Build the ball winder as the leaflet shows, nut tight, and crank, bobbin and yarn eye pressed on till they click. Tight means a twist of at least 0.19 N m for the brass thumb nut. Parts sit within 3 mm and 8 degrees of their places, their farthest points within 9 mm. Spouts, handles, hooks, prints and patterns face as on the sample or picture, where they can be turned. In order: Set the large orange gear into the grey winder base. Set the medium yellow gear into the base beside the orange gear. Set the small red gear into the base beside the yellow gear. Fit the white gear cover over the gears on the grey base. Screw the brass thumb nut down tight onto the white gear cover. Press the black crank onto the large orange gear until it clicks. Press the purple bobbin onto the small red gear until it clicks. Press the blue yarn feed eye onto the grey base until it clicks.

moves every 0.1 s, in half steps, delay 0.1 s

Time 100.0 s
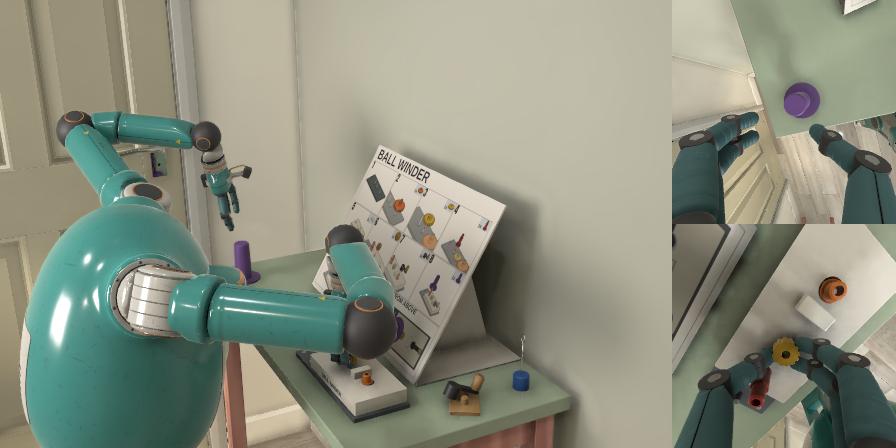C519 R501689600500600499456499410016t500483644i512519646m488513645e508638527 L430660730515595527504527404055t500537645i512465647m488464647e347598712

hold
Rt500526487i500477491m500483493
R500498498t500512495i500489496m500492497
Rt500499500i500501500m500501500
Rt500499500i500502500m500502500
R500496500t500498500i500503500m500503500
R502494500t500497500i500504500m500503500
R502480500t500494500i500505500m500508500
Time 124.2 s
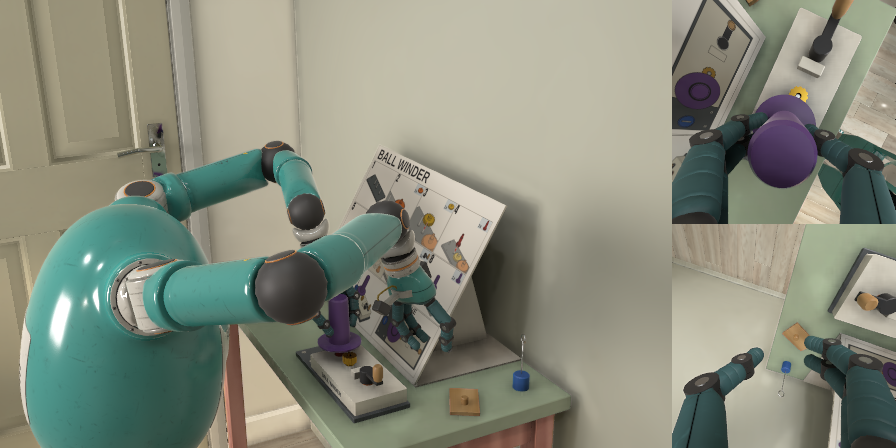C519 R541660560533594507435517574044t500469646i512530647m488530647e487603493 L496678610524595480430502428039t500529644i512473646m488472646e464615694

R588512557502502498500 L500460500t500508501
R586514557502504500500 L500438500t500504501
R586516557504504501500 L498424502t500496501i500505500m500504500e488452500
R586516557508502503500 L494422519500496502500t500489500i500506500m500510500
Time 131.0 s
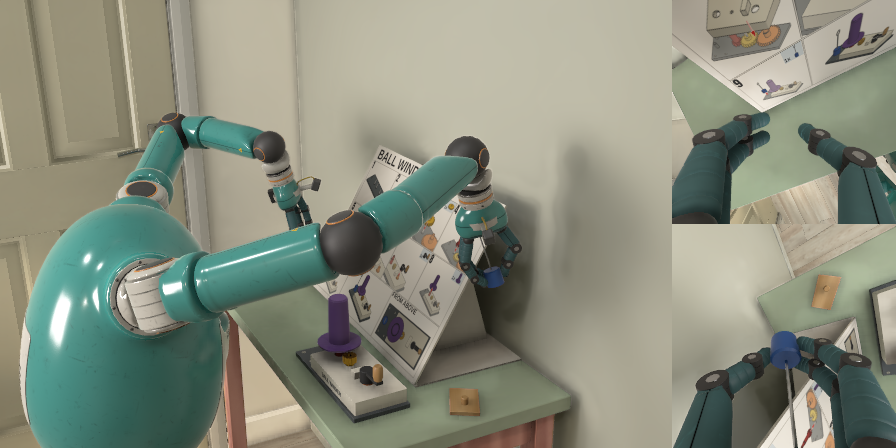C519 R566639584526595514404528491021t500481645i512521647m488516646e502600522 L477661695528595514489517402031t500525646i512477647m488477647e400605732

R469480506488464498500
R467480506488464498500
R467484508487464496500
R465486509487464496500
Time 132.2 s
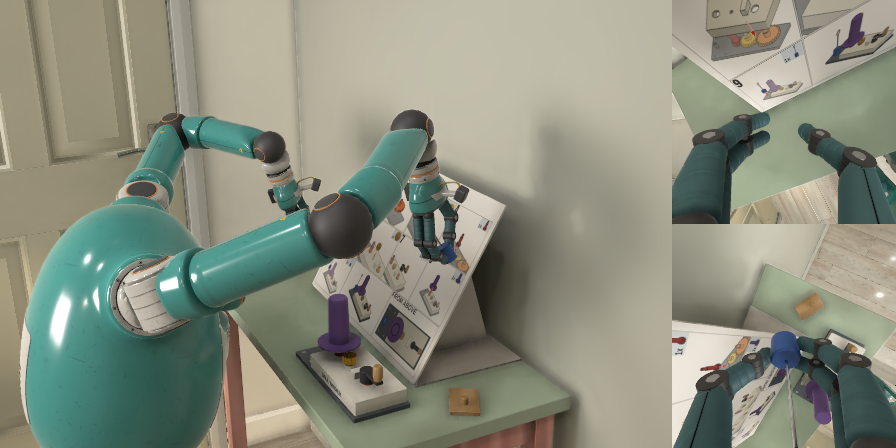C519 R544631591526596507445521419021t500481645i512521647m488516646e499593522 L477661695528595514489517402031t500525646i512477647m488477647e400605732

R466502519488464500500
R468504518488466500500
R468506520488464498500
R468508520488464498500
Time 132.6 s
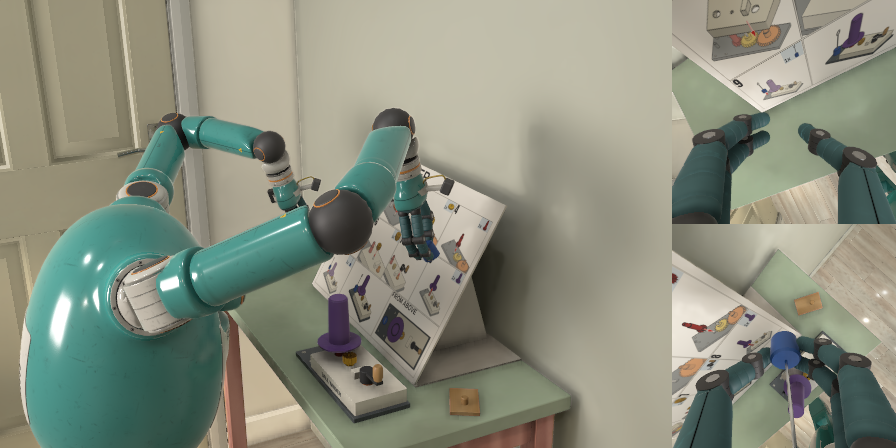C519 R537631595525597505466514407021t500480645i512521647m488516646e499593524 L477661695528595514489517402031t500525646i512477647m488477647e400605732

R468510520488464500500
R468510520488464500500
R470512520488464500500
R471514522488464500500
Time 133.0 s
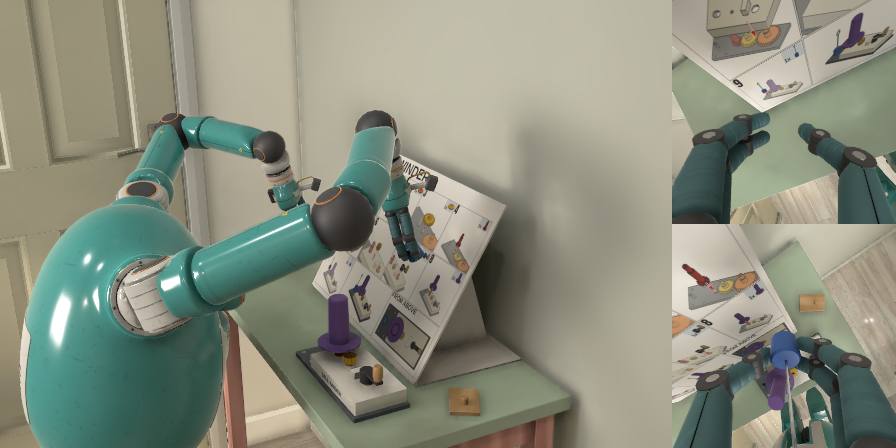C519 R530633599526597503493505400021t500480645i512521647m488516646e500593526 L477661695528595514489517402031t500525646i512477647m488477647e400605732

R471516522488466500500
R470518520488466500500
R472518520488464502500
R472518520488464502500
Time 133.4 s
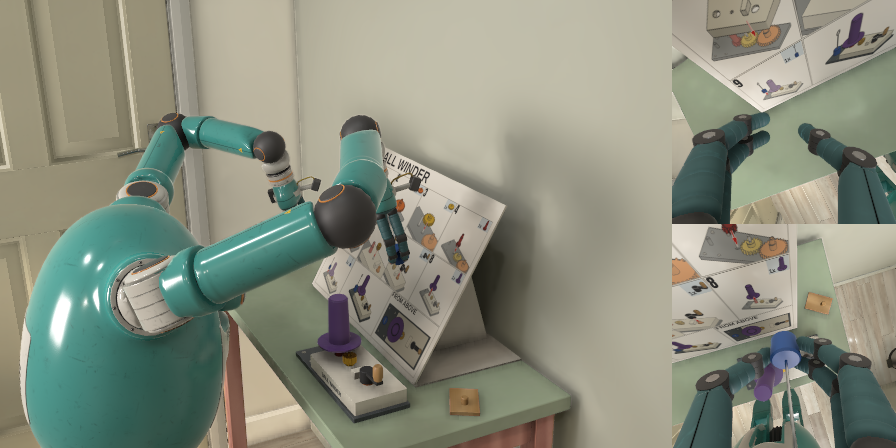C519 R523637604526596501519496402021t500480645i512521647m488516646e501593530 L477661695528595514489517402031t500525646i512477647m488477647e400605732

R472520520488464502500
R474520519488464500500
R474522519488464500500e501500522
R474522519488464502500
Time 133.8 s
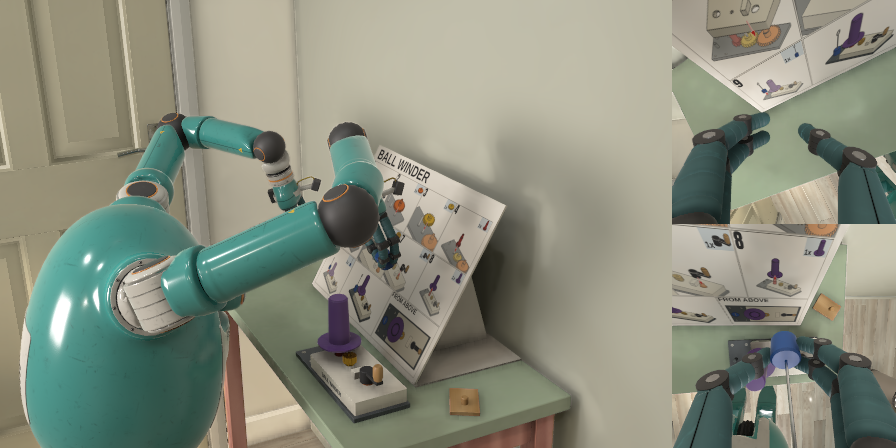C519 R518641608526597499545487412021t500480645i512521647m488516646e502595535 L477661695528595514489517402031t500525646i512477647m488477647e400605732

R476522519488464502500
R478528517486466502500
R478526517488466502500
R476526517488464502500
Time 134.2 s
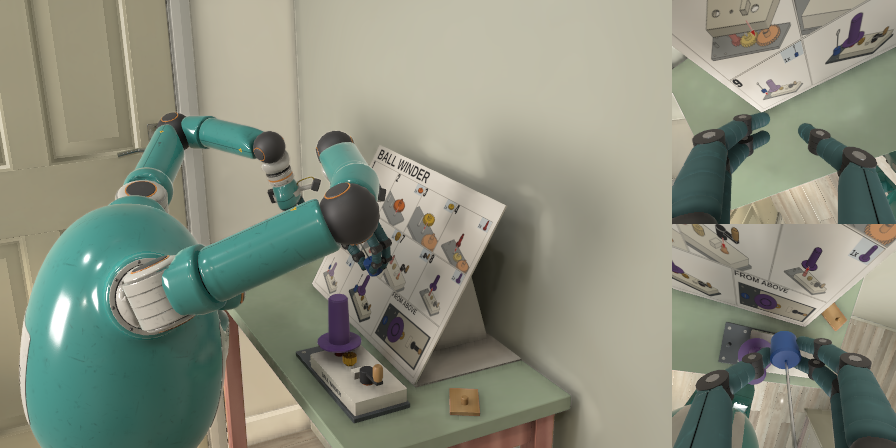C519 R512647612526597496569479431021t500480645i512521647m488516646e503596541 L477661695528595514489517402031t500525646i512477647m488477647e400604732

R476526517488464502500
R478526517488464502500
R480528517488464502500
R480530515486464504500
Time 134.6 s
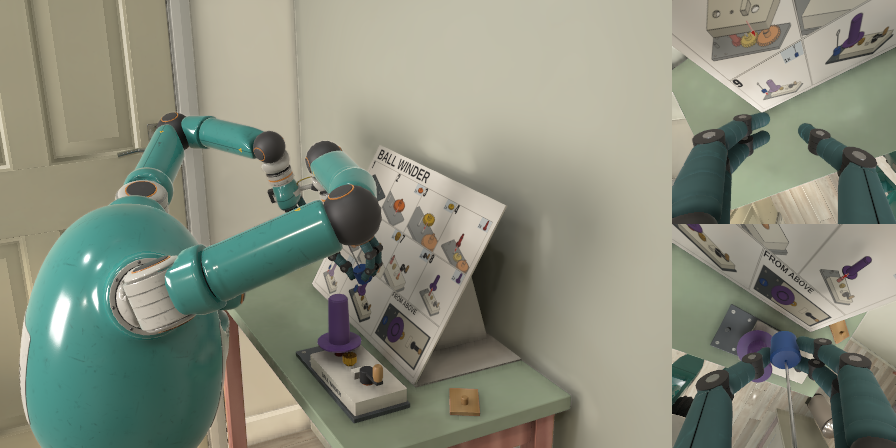C519 R507652616526596495584475451021t500480645i512521647m488516646e503598545 L477661695528595514489517402031t500525646i512477647m488477647e400604732

R480530515486464504500
R480530515488464504500
R480530515488466504500
R482532514488466504500
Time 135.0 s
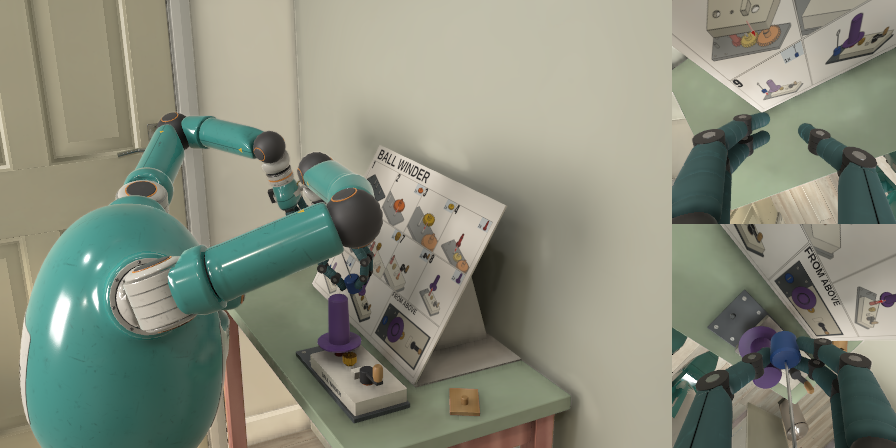C519 R502659619526596492595473482021t500480645i512521647m488516646e504602552 L477661695528595514489517402031t500525646i512477647m488477647e400604732

R483532512488464504500
R483532512488464504500
R483532512488464504500
R483534512488464504500
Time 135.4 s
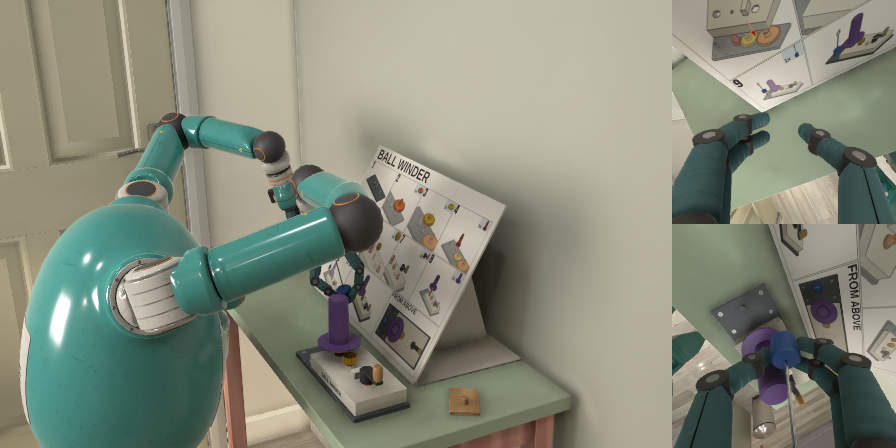C519 R498666622526596491596475510021t500480645i512521647m488516646e505606557 L477661695528595514489517402031t500525646i512477647m488477647e400604732

R483534512486464504500
R483534510486466504500
R485534510489466506500
R485534508489464506500
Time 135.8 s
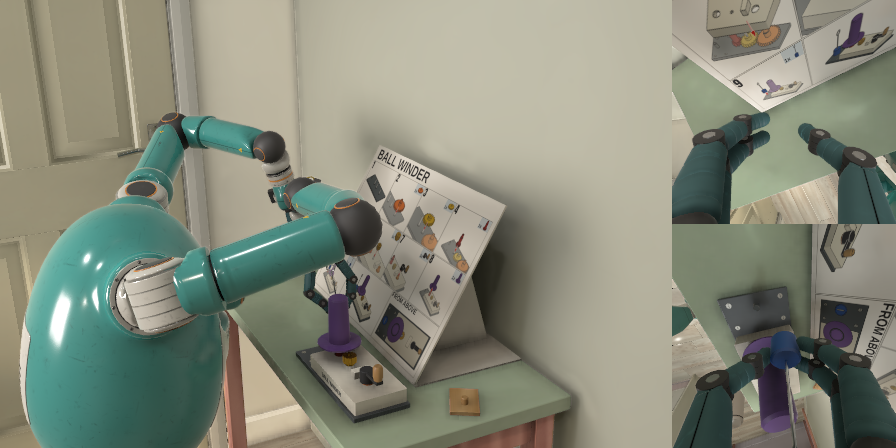C519 R495674624526596488591480537021t500480645i512521647m488516646e504610562 L477661695528595514489517402031t500525646i512477647m488477647e400604732

R487536508489464506500e499512520
R487536508489464506500
R487536508489466506500
R487534508488466504500
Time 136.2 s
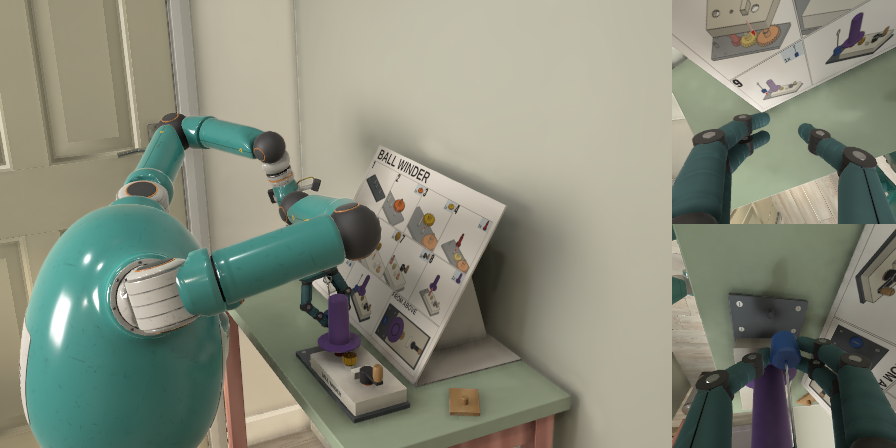C519 R492682626526596487578488562021t500480645i512521647m488516646e504613566 L477661695528595514489517402031t500525646i512477647m488477647e400605732

R489532506488468504500
R490528503491472505500
R492520503493480505500
R496514502494486503500
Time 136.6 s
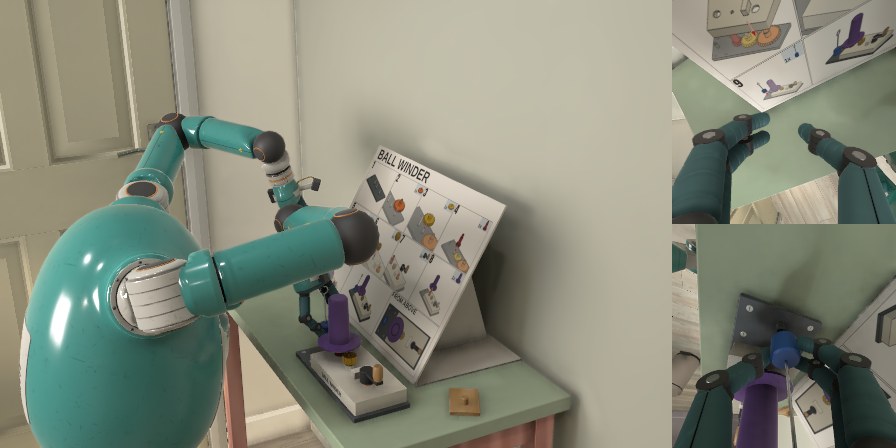C519 R490688627526595485564495577021t500480645i512521647m488516646e504616569 L477661695528595514489517402031t500525646i512477647m488477647e400605732

R498508502
R500504500500498500500
R500500500
hold
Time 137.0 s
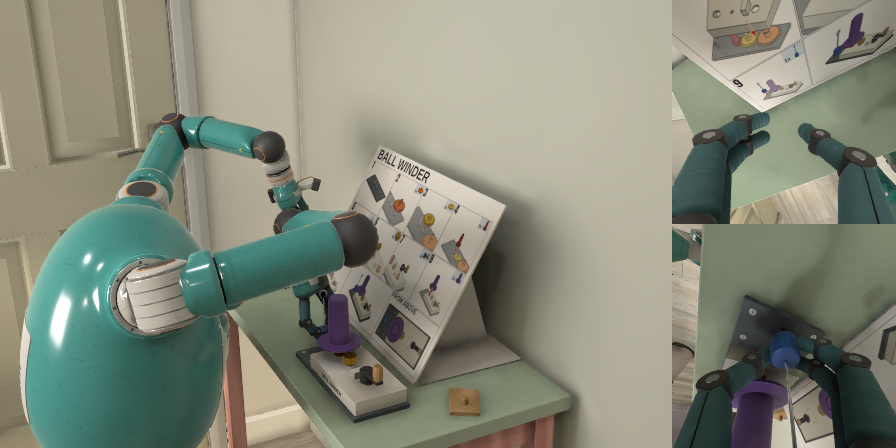C519 R489690627526595484559497581021t500480645i512521647m488516646e503617570 L477661695528595514489517402031t500525646i512477647m488477647e400605732

hold
R498502500504500499500
R498506498508500501500
R498510496508500501500
R500512498
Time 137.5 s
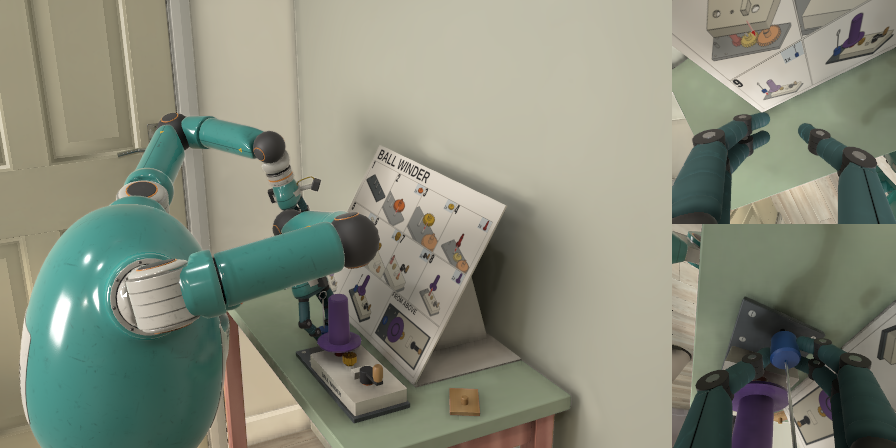C519 R489690627526596487559495581021t500480645i512521647m488516646e504618569 L477661695528595514489517402031t500525646i512477647m488477647e400605732

R502512500
R500510500t500521492i500478491
R500510500
R500510500
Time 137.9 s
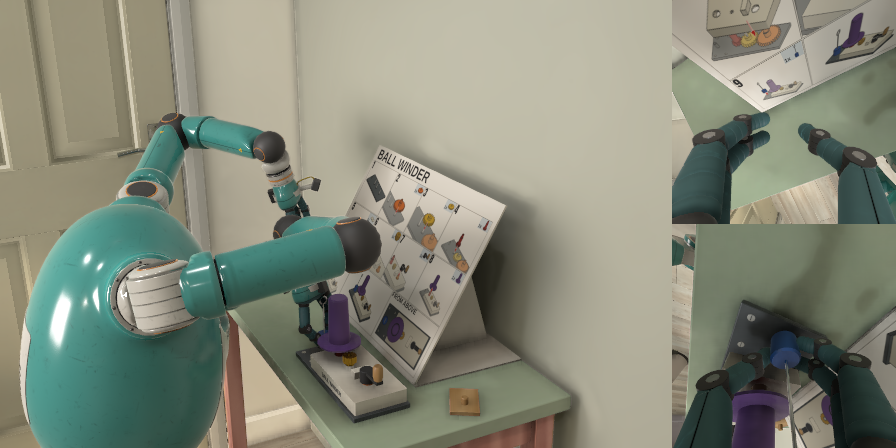C519 R489693627526596489559494581021t500480645i512521647m488515646e504619568 L477661695528595514489517402031t500525646i512477647m488477647e400605732

R500510500
R500510500
R500512500
R500512500t500523490i500478491m500482492
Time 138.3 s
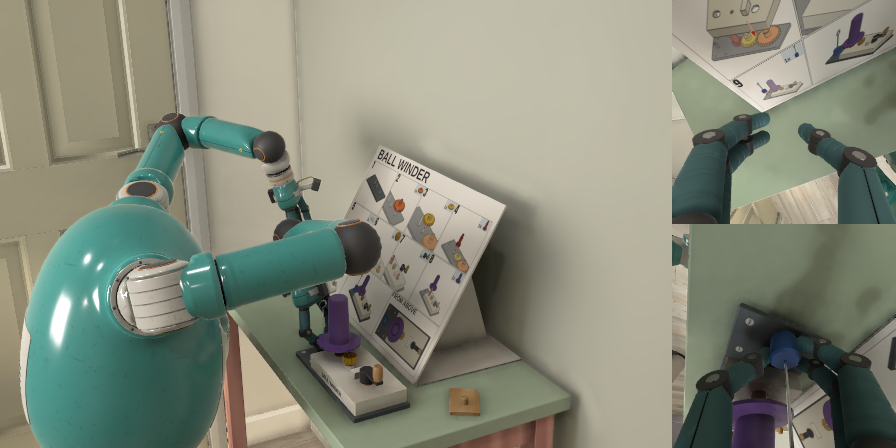C519 R489695627526596489559493581021t500480645i512520646m488515646e504620568 L477661695528595514489517402031t500525646i512477647m488477647e400605732

R500516498t500526488i500476490m500480491
R500520498t500529486i500474489m500478490
R500522500498500500500t500530485i500473488m500477489
R500526500t500531483i500474489
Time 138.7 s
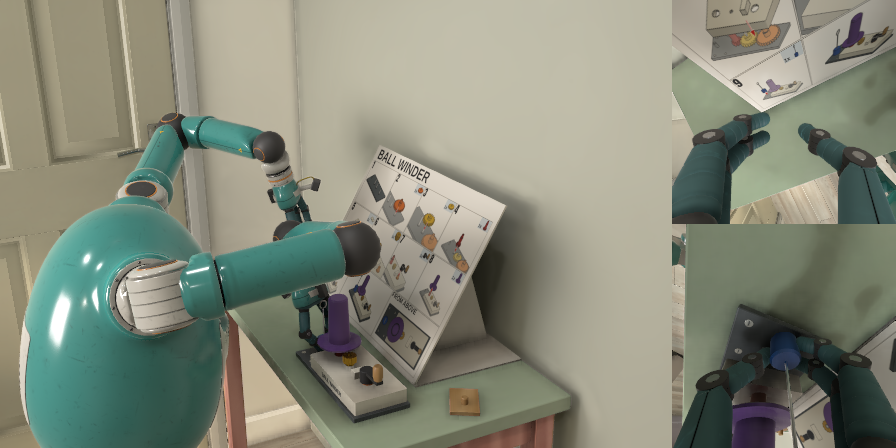C519 R489695627526596489559493581020t500481645i512520646m488515646e504621569 L477661695528595514489517402031t500525646i512477647m488477647e400605732

R500530500i500474490
R500532500
R502500502500500500500 L502502502
hold
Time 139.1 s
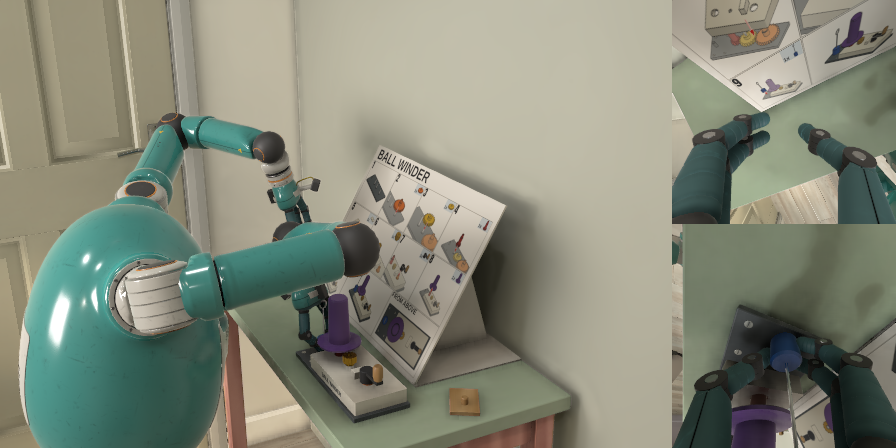C519 R489696627527596489559493580019t500481644i512521646m488514645e504621569 L476661695528595514489517402031t500525646i512477647m488477647e401605732

R500504502
hold
hold
hold
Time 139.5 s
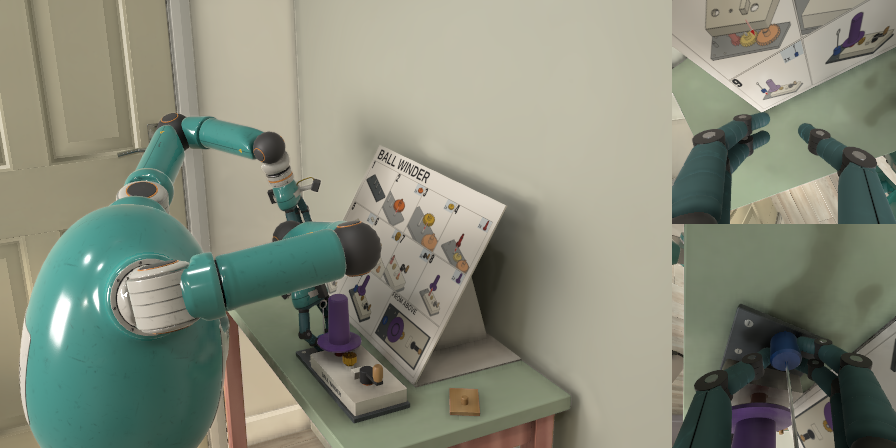C519 R489696627527596489559493580019t500481644i512521646m488514646e504621569 L477661695528595514489517402031t500525646i512477647m488477647e400605732

R500504500t500528487i500476491m500480491
R500502500t500513495i500489497m500491497
R500502500498500502500t500499500i500500501m500501500
Rt500498500i500502500m500501500
R500502500t500498500i500503500m500502500
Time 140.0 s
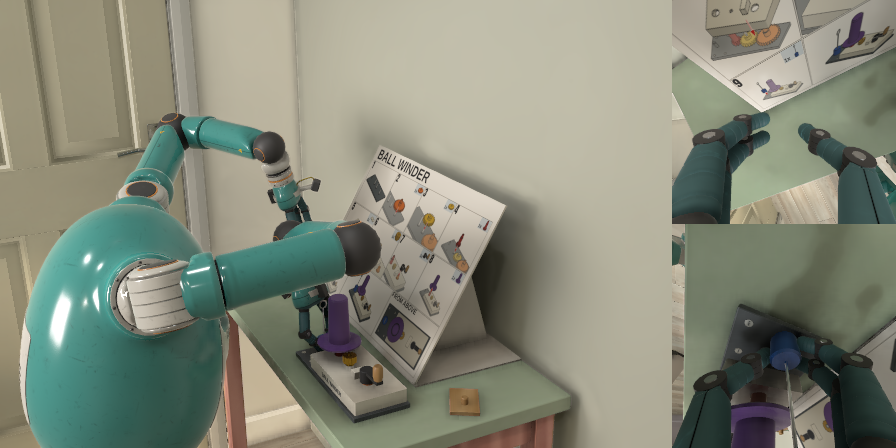C519 R489696627526596488559494580024t500479644i512522647m488516646e504621569 L477661695528595514489517402031t500525646i512477647m488477647e400605732

R500498500t500497500i500503500m500503500
R500484500t500492500i500507500m500512500
R500464500t500493501i500505500m500514500
R500442500i500503500m500509500
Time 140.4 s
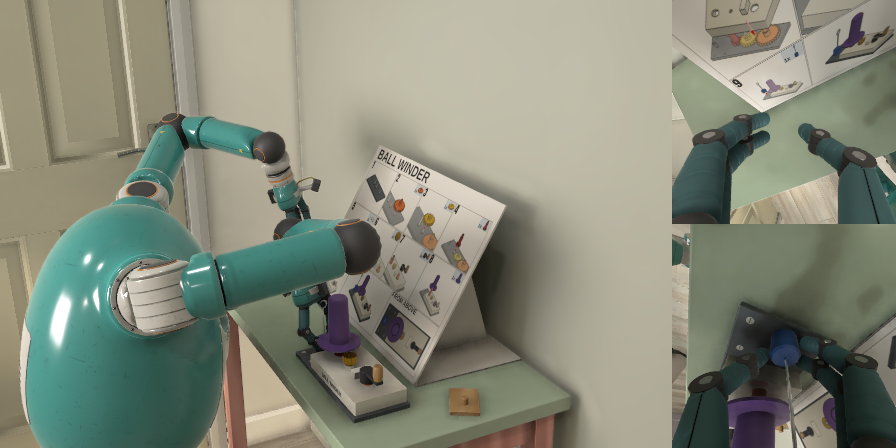C519 R489693627526596488559494581035t500473644i512527647m488523646e504620569 L477661695528595514489517402031t500525646i512477647m488477647e400605732

R498426500
R500412500
R500406500502498502500t500495500i500505500m500504500
R498416498512498502500t500491500i500509500m500509500
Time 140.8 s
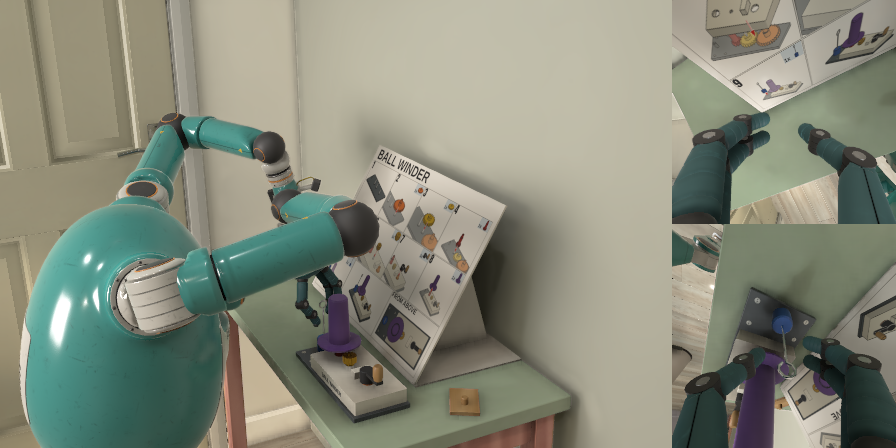C519 R489674627526596489559493581043t500470645i512529647m488530646e503608566 L477661695528595514489517402031t500525646i512477647m488477647e400605732

R495430495525498505500m500508500
R491440491531496508500
R487446492533496508500
R481456490529496506500t500499500
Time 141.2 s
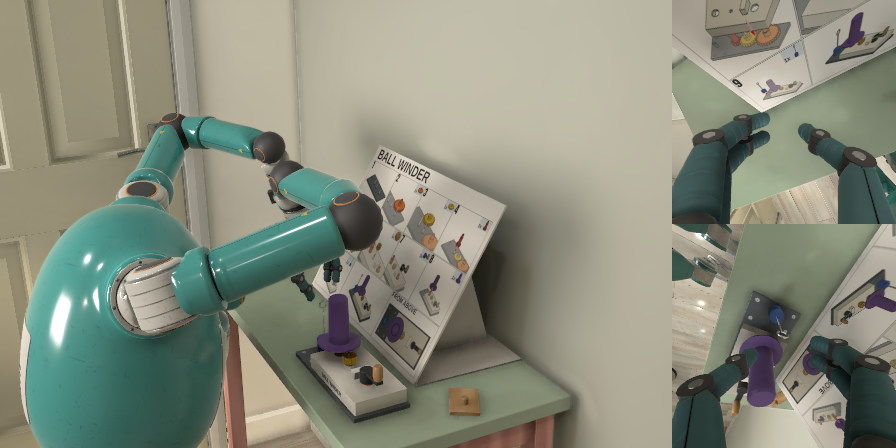C519 R487660626521597511557479579058t500462645i512537647m488537646e505604552 L477661695528595514489517402031t500525646i512477647m488477647e400605732

R477466491525496507500
R479484493521498505500
R483500494515500504500
R492504497
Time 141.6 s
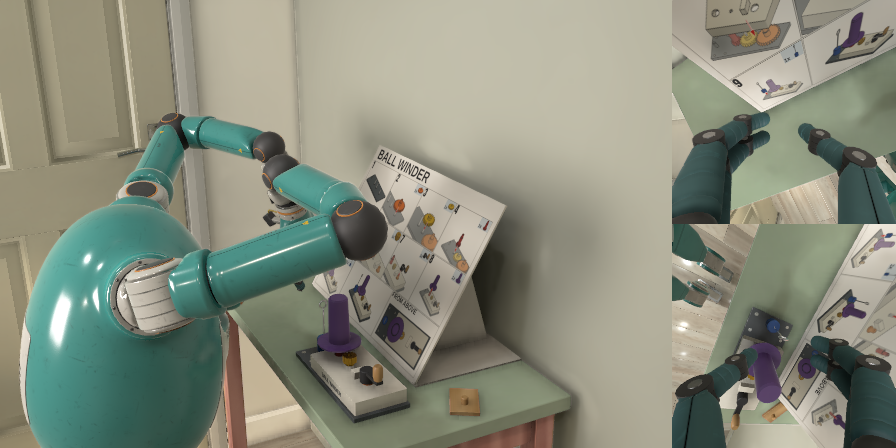C519 R482655625518595526557468576059t500462645i512537646m488537646e506605544 L477661695528595514489517402031t500525646i512477647m488477647e400605732

hold
hold
R511520493500504500500t500491500i500509500m500508500
R524538483500510500500t500483500i500517500m500517500
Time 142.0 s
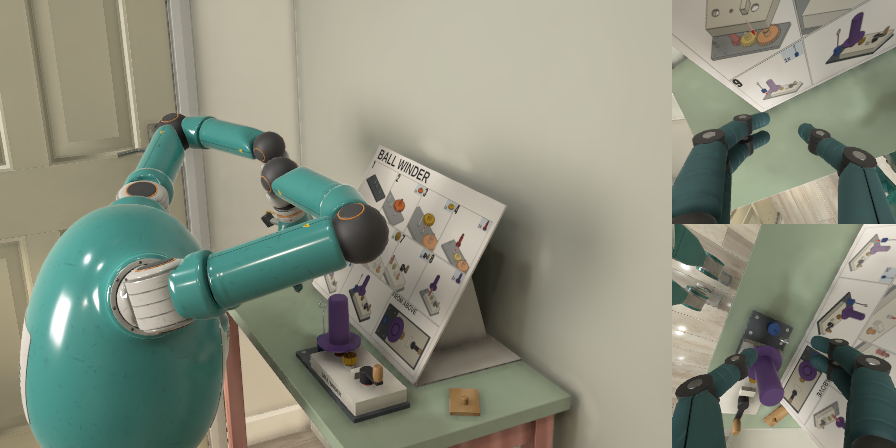C519 R482656625517595527557468576059t500461645i512537647m488538646e506605543 L477661695528595514489517402031t500525646i512477647m488477647e400605732

R532544480500512500500t500479500i500524500m500523500
R530542480500512500500t500473500i500521500m500526500
R528544480500512500500t500479500i500517501m500521500
R526540483500512500500t500486500i500513500
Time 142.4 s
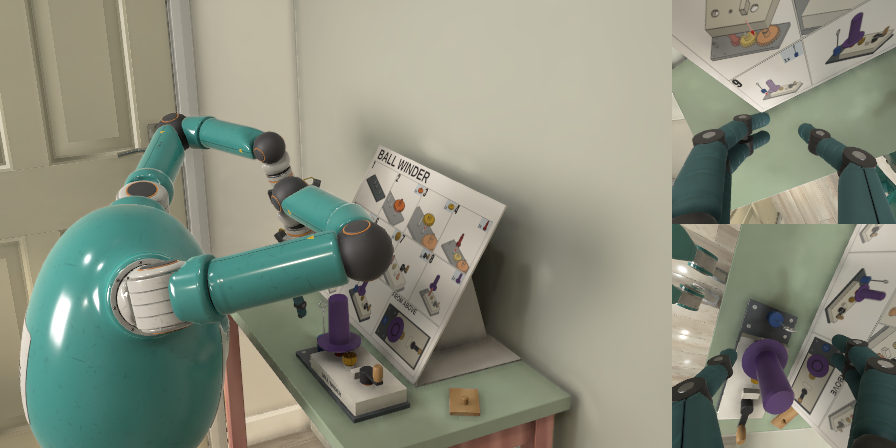C519 R488665620519595525564468570114t500433646i512563647m488566647e507610539 L477661695528595514489517402031t500525646i512477647m488477647e400605732

R517526490t500494499i500508499
Rt500498500i500504499m500501500e498496496
Rt500500499
Rt500501500
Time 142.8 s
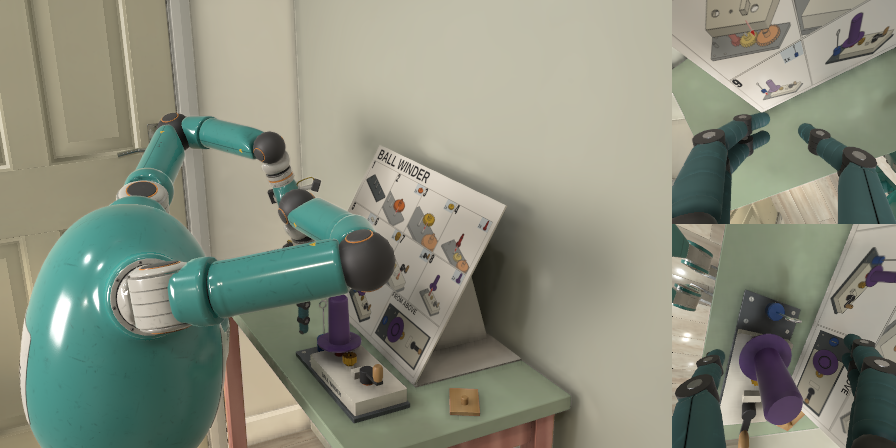C519 R491669619521595524566468568126t500424646i512574647m488574647e507612536 L477661695528595514489517402031t500525646i512477647m488477647e400605732

R500500500498500500500t500505500i500496500m500496500
R500490502492498497500t500512500i500488500m500488500
R499482506483494494500t500512500i500488500
R496476513475488491500t500510499i500489499m500490499
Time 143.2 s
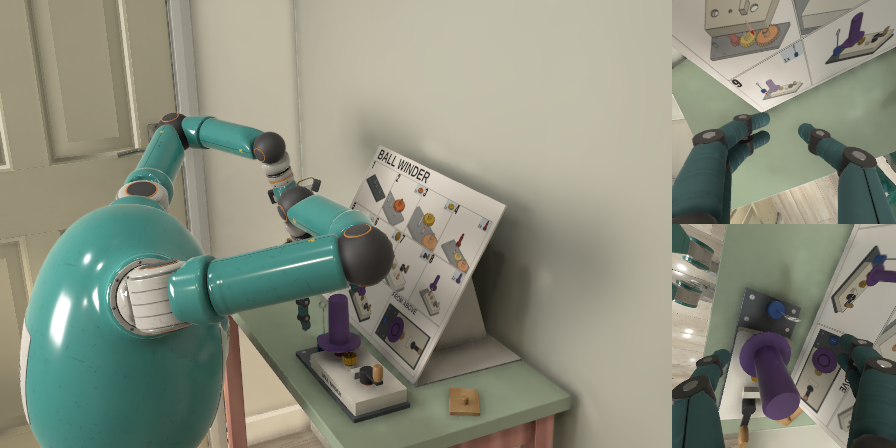C519 R491668619522596519564471571111t500435646i512563647m488563647e507610540 L477661695528595514489517402031t500525646i512477647m488477647e400605732

R493474521469486492500t500507500i500489500m500490500
R489478528465486492500t500505500i500488500m500489500
R488486532465486492500t500505500i500488500m500488500
R490494532469486494500t500506500i500488500m500489500
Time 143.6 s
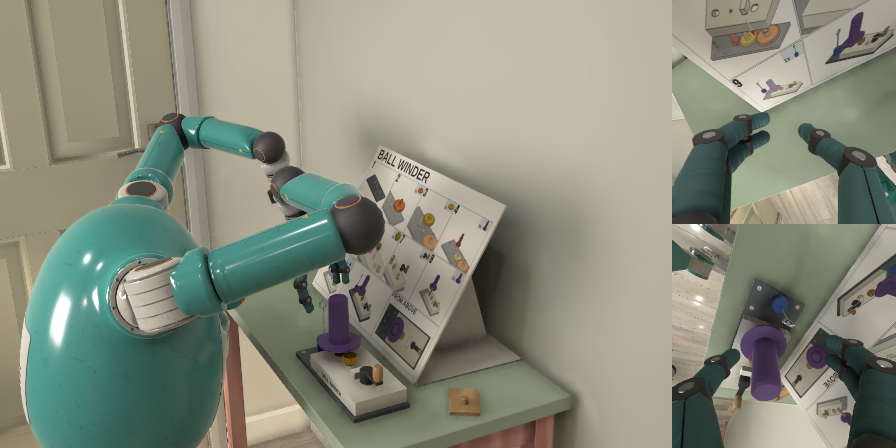C519 R489663624527596497555487583090t500443646i512549647m488551647e504603558 L477661695528595514489517402031t500525646i512477647m488477647e400605732

R491502525473488495500t500508500i500488500m500489500
R494508517479492497500t500508500i500488500m500488500e482490551
R497508510486494498500t500509500i500488500m500488500e484488532
R499504506t500509500i500495500m500489500e492492515
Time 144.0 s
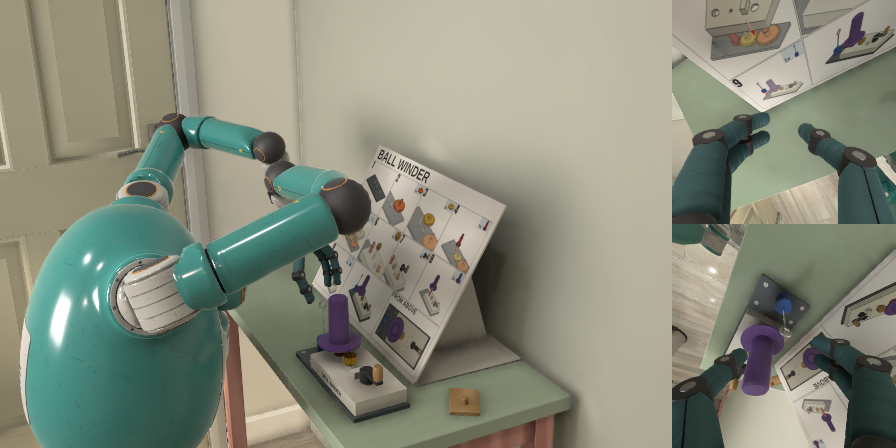C519 R488664627530594485549499587070t500451646i512537647m488539647e500602568 L477662695528595514489517402031t500525646i512477647m488477647e400605732

R498500502t500509500i500495500m500495500
Rt500510500m500496500
Rt500503500i500499500m500499500
Rt500508498i500492498m500492498
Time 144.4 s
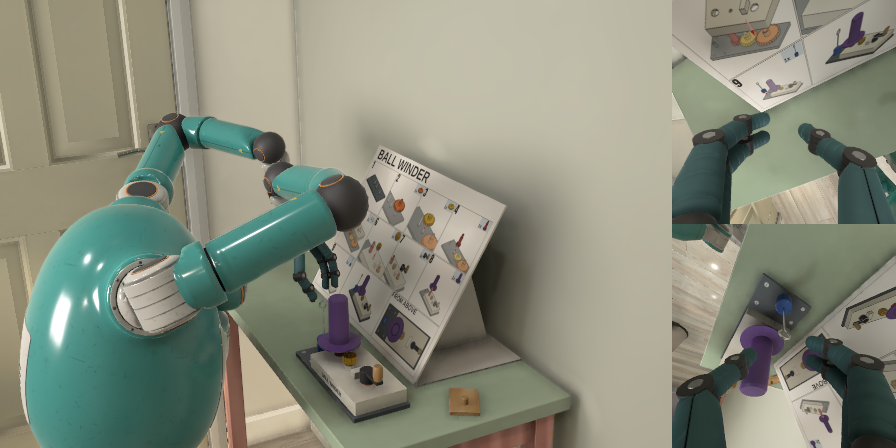C519 R488664628530594484549500587051t500463646i512531647m488531647e499601570 L477661695528595514489517402031t500525646i512477647m488477647e400605732

Rt500504500i500499500m500499500
R500502500t500505500
R500524500t500509499i500495499m500495499
R500552502t500502500i500501500m500501500
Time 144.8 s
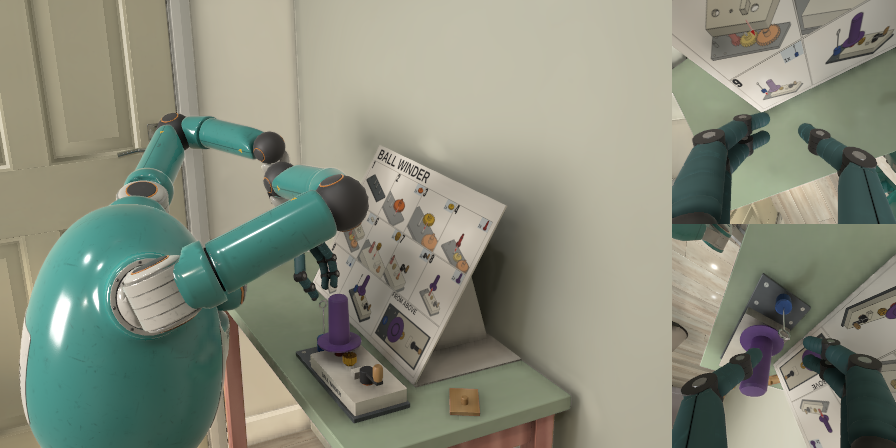C519 R488666628530594484549500587042t500469645i512528646m488528646e500602570 L477661695528595514489517402031t500525646i512477647m488477647e400605732

R502576502m500502500
R500588502t500497501
R500592500
R500590500t500502500i500498500m500498500
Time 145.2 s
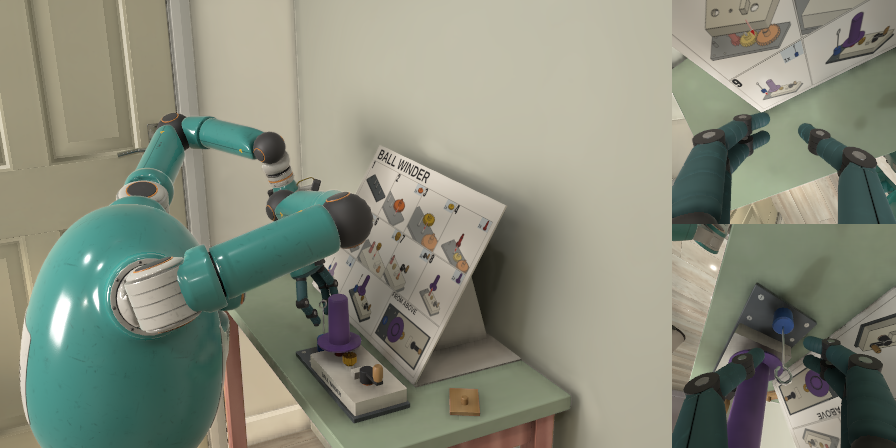C519 R488682628530594483549500587043t500469645i512529646m488529646e501609572 L477661695528595514489517402031t500525646i512477647m488477647e400605732

R500566500t500505500i500496500m500496500
R500536500t500505500i500496500m500496500
R500512500t500505500i500496500m500496500
R500504500t500505500i500496500m500496500
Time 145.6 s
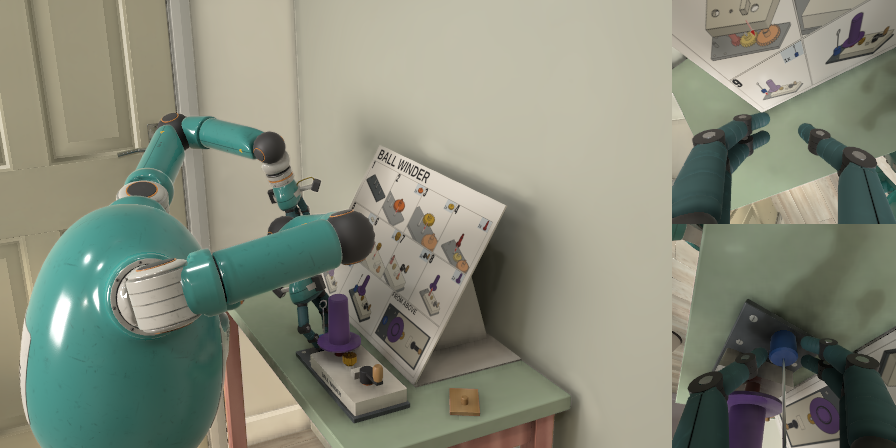C519 R488694628530594483549500587035t500474646i512526646m488526646e502617574 L477661695528595514489517402031t500525646i512477647m488477647e400605732

Rt500505500i500496500m500496500
R500502500t500501500i500496500m500496500
Rt500499500i500496500m500496500
Ri500496500m500496500
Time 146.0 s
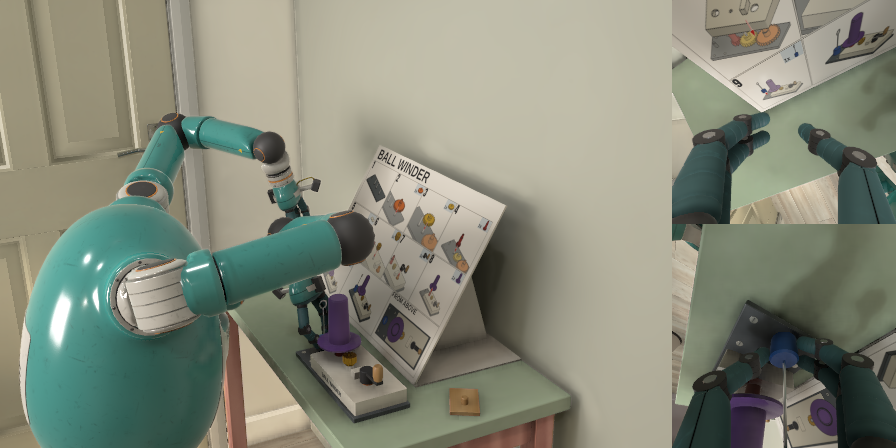C519 R488694628530594484549500587028t500476646i512521646m488521646e502618574 L477661695528595514489517402031t500525646i512477647m488477647e400605732

Ri500496500m500496500
Ri500496500m500496500
Rt500505499i500498500m500498500
Rt500518494i500489496m500489496
Rt500528487i500480491m500480491
Rt500532484i500476489m500476489
R500496500
R500488500i500476489m500476489
R500482500
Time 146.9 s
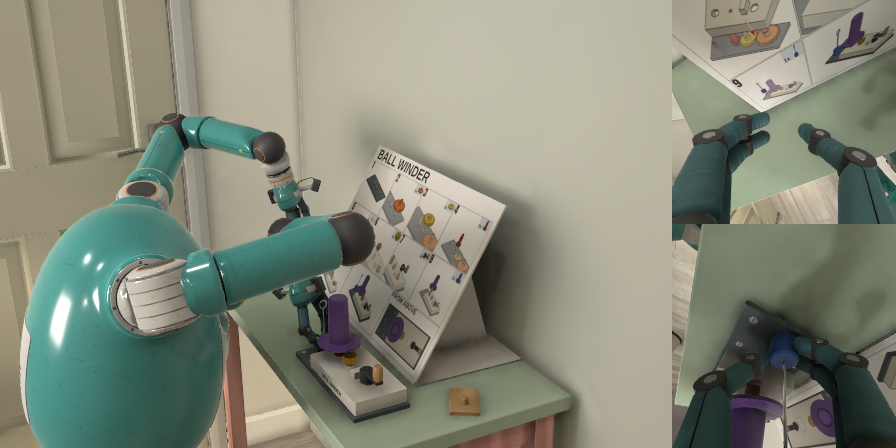C519 R488694628530594484549500587022t500479645i512518646m488518646e502618574 L477661695528595514489517402031t500525646i512477647m488477647e400605732

R500476502
R500468502
R500480500 L500502500
R500488500
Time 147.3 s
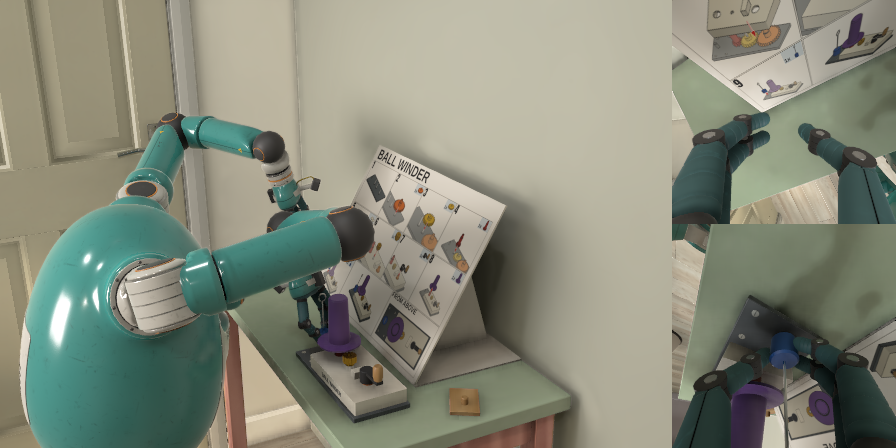C519 R488690628530594484549499587021t500479645i512517646m488517646e502615573 L476661695528595514489517402031t500525646i512477647m488477647e400605732

hold
hold
hold
R500502500500504500500
